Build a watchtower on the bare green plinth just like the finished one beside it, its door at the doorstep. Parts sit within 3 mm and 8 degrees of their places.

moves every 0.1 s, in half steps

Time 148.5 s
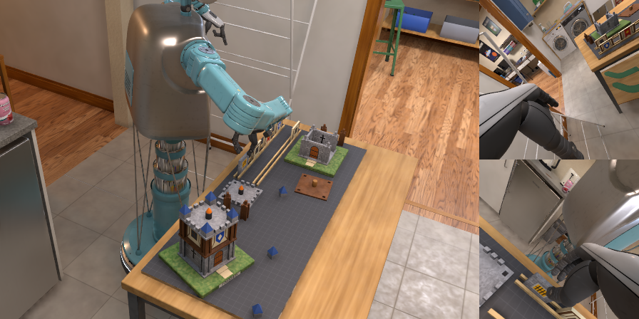C535 R524743602500600500411500545021t515529624i524565626m507565625e517669537 L488710774500600500400500508064t515508624i515400626m506457574e407703772

R502526501
R500528500
R500522500
R500512500
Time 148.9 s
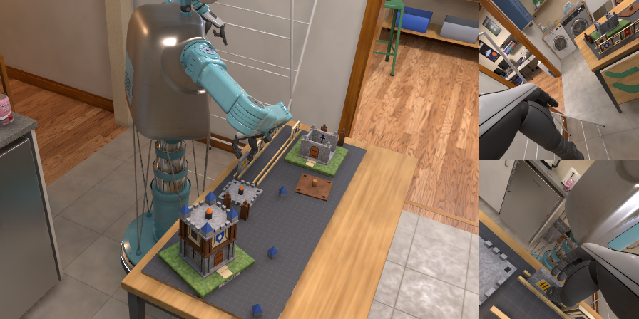C535 R524748603500600500411500545021t515529624i524565626m507565625e519670538 L488710774500600500400500508064t515508624i515400626m506457574e407703772

R500506500
hold
hold
hold
Rt500504500i500493499m500496500
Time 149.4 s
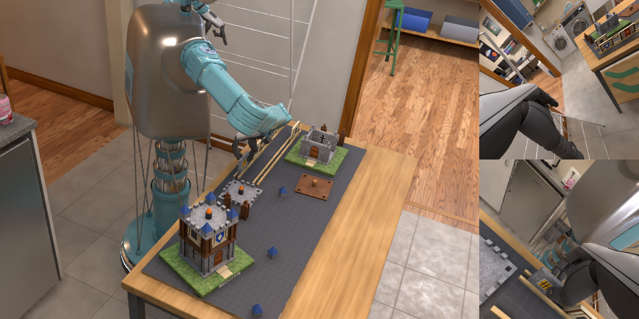C535 R524749603500600500411500545021t515529624i524565626m507565625e519670539 L488710774500600500400500508064t515508624i515400626m506457574e407703772

hold
Rt500504500m500495500
Rt500503500i500496500m500495500
Rt500503500i500496500m500495500
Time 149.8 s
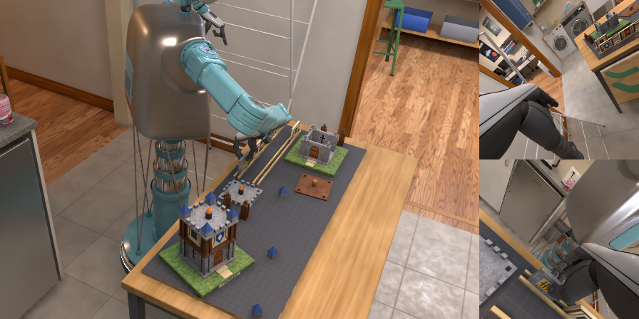C535 R524749603500600500411500545009t515534624i524557625m507558625e519670539 L488710774500600500400500508064t515508624i515400626m506457574e407703772

Rt500503500i500496500m500495500
Rt500503500i500495500m500495500
Rt500499500i500501500m500495500
Rt500503499i499499499m500499499
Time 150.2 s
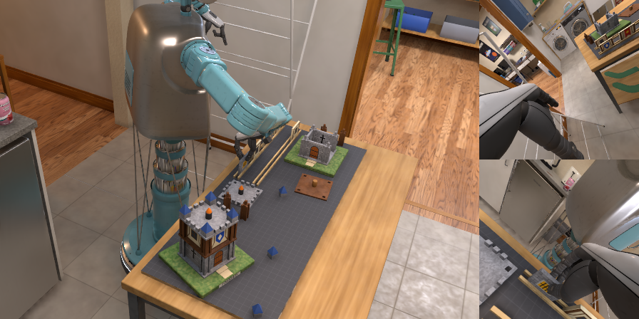C535 R524749603500600500411500545006t515533625i524555625m507554626e519670539 L488710774500600500400500508064t515508624i515400626m506457574e407703772

Rt501508498i499498499m499499499
Rt501512496i499496498m499498497
Rt501510497m499496498
R500496500i499495498
